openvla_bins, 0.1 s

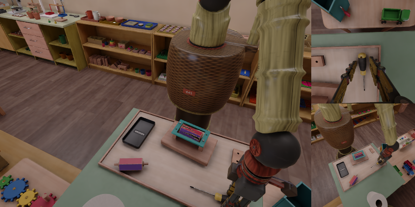R 230 296 530, -3 75 66, -40 60 -69, 44. Camera 1312, 0 -76 -65

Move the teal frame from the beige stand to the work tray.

127 119 124 128 129 129 85
